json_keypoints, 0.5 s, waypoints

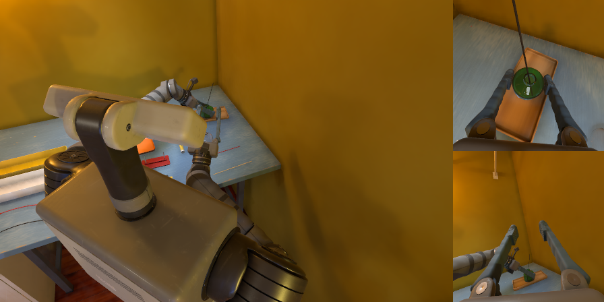R 513 177 283, 78 30 55, 40 -92 -6, 50. L 820 397 37, 63 -35 -69, -48 -88 0, 67. Camera -140 -273 818, 64 37 -68, 50 -87 -1
{"right": {"points": [419.7, 140.9, 216.6, 499.1, 208.6, 285.3, 526.8, 144.7, 280.9]}, "left": {"points": [744.3, 439.1, 120.2, 799.3, 359.1, 37.2, 841.3, 435.8, 37.2]}}

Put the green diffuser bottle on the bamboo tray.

{"right": {"points": [419.7, 140.7, 216.6, 499.1, 208.5, 285.3, 526.8, 144.6, 280.9]}, "left": {"points": [744.0, 439.2, 118.0, 794.2, 350.3, 35.1, 846.0, 444.7, 35.1]}}
